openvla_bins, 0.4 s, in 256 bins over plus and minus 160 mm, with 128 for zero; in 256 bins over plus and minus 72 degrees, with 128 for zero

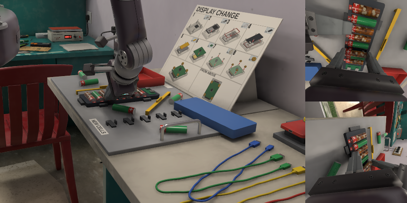R -119 -17 1010, -35 42 84, -27 -90 33, 0. L -76 -52 1063, -5 94 34, -45 -32 84, 64. Base. Camera 363, 4 -94 -33

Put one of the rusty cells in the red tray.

128 128 128 128 128 128 0 128 121 125 128 128 128 140 128 128 128
